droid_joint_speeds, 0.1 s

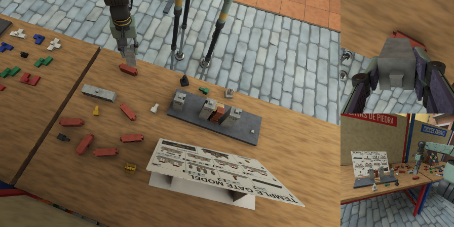R joints 77 107 -80 105 -71 95 5, 661 -180 162, 0 0 -100, 41 -91 0, 39. Torso joints 616. Base. Camera 1093 126 761, -36 -8 -93, -34 94 5

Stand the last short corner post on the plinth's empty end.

[-0.40, 0.13, 0.11, 0.28, 0.16, -0.03, 0.25, 0.75, 0.000, 0.000, 0.000, 0.00]
